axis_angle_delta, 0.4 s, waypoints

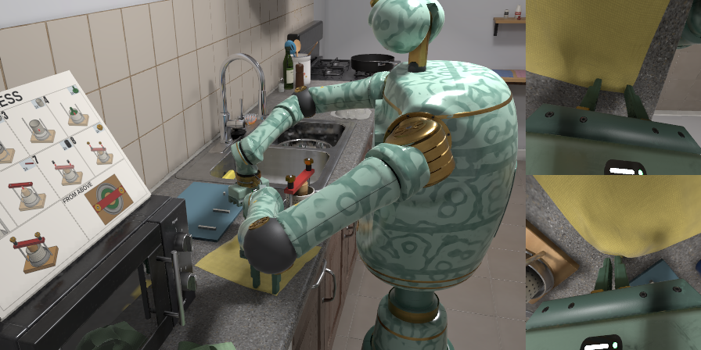R 448 -105 43, 0 0 -100, 62 78 0, 7. L 354 144 13, 1 0 -100, -95 31 -1, 42. Base. Camera 128 1126 726, 20 -90 -39, -98 -21 -4

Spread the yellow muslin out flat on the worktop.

right position: 0.1 0.0 -2.4; rotation: 0.00 0.05 -1.00 0.5; gripper: 0.8
left position: -0.1 0.0 -0.2; rotation: 0.80 -0.55 -0.23 0.1; gripper: 4.2
base: 0.0 0.0 0.0
